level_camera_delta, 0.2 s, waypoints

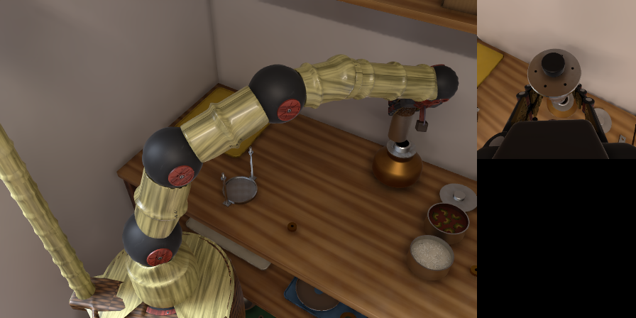R 419 857 1010, 4 77 64, 100 1 -8, 59. Base. Camera 1141, -5 72 70, 100 7 0

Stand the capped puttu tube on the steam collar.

R505500498500500500491 B500500500
